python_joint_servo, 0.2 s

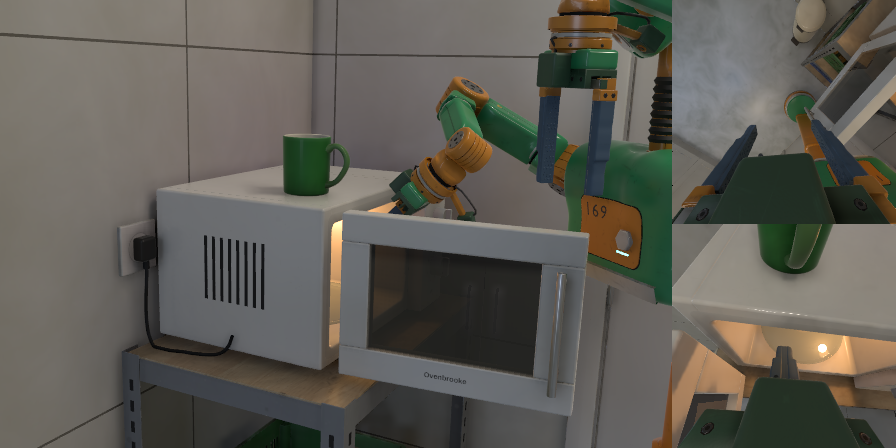R joints 127 32 -120 118 -104 95 -58, 424 -222 150, 49 -52 -70, -70 -72 4, 0. L joints 158 21 -137 63 147 -110 25, 337 183 309, 0 0 -100, 0 -100 0, 80. Torso joints 933. Camera 824 872 419, -30 -93 -20, -95 30 2
right.servo_j([2.215, 0.566, -2.094, 2.061, -1.822, 1.661, -1.018])
right.gripper.move(0.000)
left.servo_j([2.757, 0.374, -2.399, 1.098, 2.574, -1.928, 0.434])
left.gripper.move(0.080)
torso.move(0.933)

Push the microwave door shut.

right.servo_j([2.061, 0.592, -2.205, 1.988, -2.009, 1.560, -0.971])
left.servo_j([2.761, 0.376, -2.399, 1.103, 2.575, -1.929, 0.436])
